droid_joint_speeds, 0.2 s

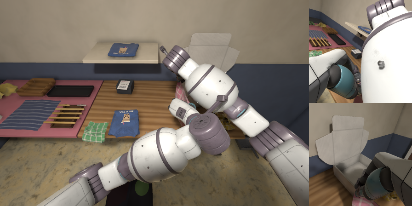R joints 70 26 -49 100 10 -107 106, 826 -148 1071, 38 13 -91, 46 -88 7, 0, tips 21 48 155, 30 62 154, 6 63 156. L joints 52 5 -63 122 153 113 -55, 600 -143 1074, 68 -41 -61, -51 -86 0, 0, tips 21 -49 154, 30 -64 155, 6 -59 154. Torso joints 524. Base. Head 0 43. Camera 165 0 1504, 73 0 -68, 0 -100 0

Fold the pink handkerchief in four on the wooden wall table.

[-0.07, -0.06, -0.07, -0.05, -0.09, 0.06, 0.09, 1.00, 0.000, 0.000, 0.000, 0.000, 0.000, 0.000, 0.000, 0.000, 0.000, -0.32, 0.06, 0.14, 0.02, -0.24, -0.28, -0.14, 1.00, 0.000, 0.000, 0.000, 0.000, 0.000, 0.000, 0.000, 0.000, 0.000, -0.003, 0.000, 0.000, 0.00, 0.00, 0.00]
